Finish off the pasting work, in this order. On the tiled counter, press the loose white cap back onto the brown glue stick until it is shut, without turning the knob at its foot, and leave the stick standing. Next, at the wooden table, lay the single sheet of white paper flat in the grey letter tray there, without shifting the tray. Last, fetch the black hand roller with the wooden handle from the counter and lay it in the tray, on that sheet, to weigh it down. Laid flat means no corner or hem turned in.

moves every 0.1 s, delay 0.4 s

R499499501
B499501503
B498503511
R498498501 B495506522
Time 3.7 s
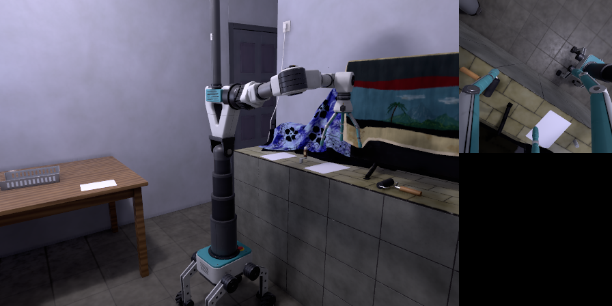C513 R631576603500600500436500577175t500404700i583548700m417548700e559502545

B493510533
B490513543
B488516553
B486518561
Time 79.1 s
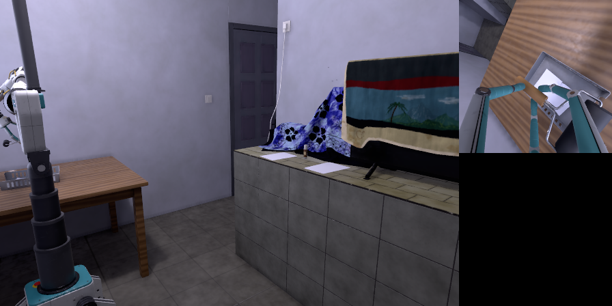C513 R141594750543585530430553453030t500467700i514505701m485505701e189487707

R513560515500505501500
R513565516500506501500
R513567516500506500500
R511569513
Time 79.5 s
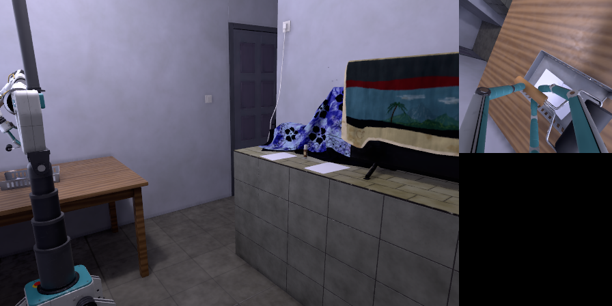C513 R143607754545585528428553456030t500467700i514505701m485505701e185493707

R509569510500503501500
R506569506
R504566502
R503559500
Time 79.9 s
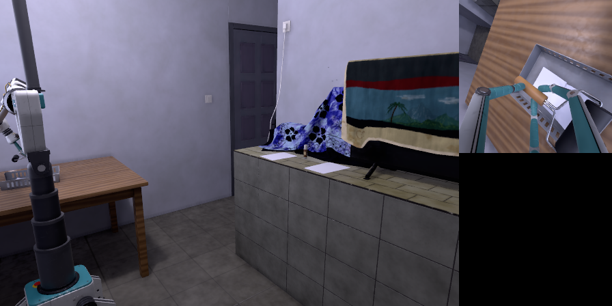C513 R147625758547585525425553460030t500467700i514505701m485505701e180503706

R502550499
R502538498
R502527498
R502515498
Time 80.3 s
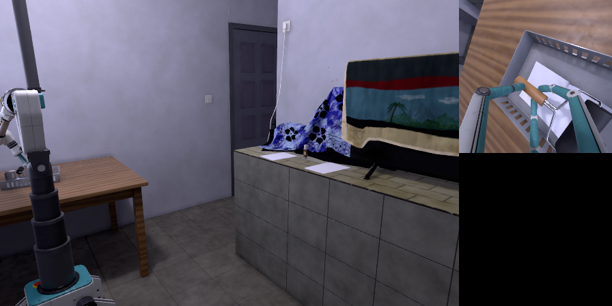C513 R148648760547585523424553461030t500467700i514505701m485505701e172520702

hold
hold
hold
hold
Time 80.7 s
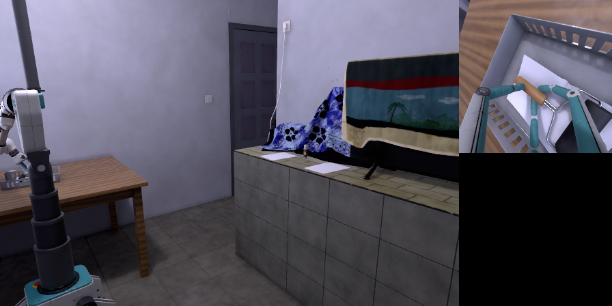C513 R148661761547585524424553461030t500467700i514505701m485505701e167536696

hold
hold
Rt500499500i513507500m487507500
Rt500499500i512507500m488507500
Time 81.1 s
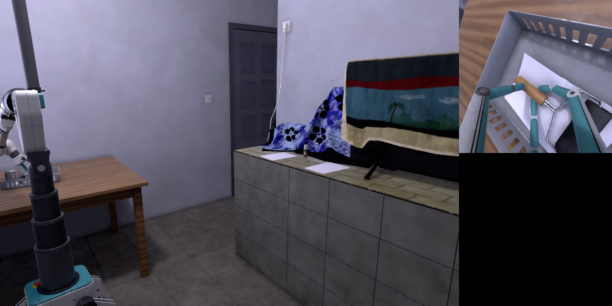C513 R148662761547585524424553461030t500467700i514505701m485505701e167537696

Rt500499500i512506499m489506499
R502498497500500500500t500501500i506504499m494504499
Rt500501500i499502499m501502499
Ri497501500m503501500
Ri497500500
Ri498500500
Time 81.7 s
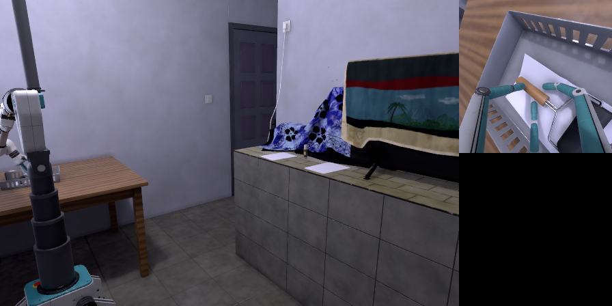C513 R148662761547585524424552461047t500466700i525511701m474511701e167537696

hold
hold
hold
hold
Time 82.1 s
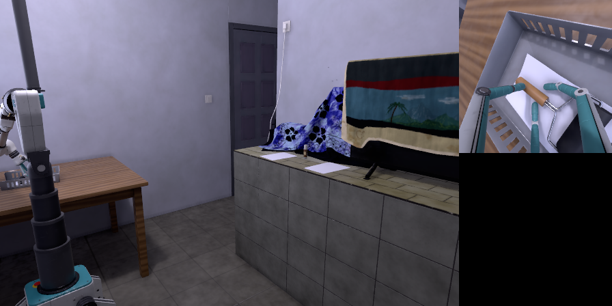C513 R148662760547585524424553461045t500467700i524513700m476513700e167537696

R502498499
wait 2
Ri499501499m501501499
Rm501502499
Ri499501499
R502497498m500501500
R502495498m499500501
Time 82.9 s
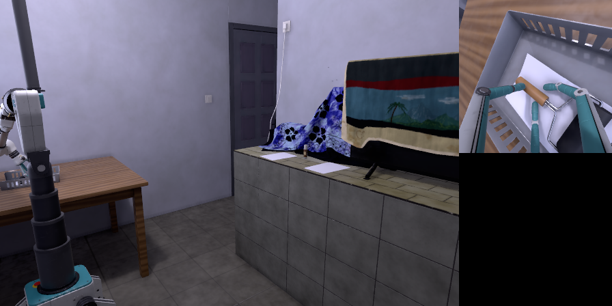C513 R148662761547585524424553461045t500467700i524513700m477512700e167538696

R502487498i501500501m498500501
R502477498m499500501
R502462498
R502450498m501500500
R502439499
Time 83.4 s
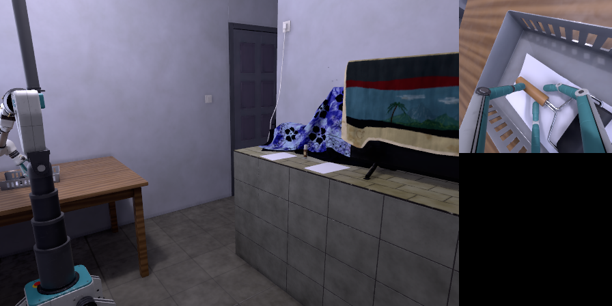C513 R148661761547585524424553461045t500467700i522514699m477514700e167537696

R502434499
R502433499
R502436499
R502445499e515473508
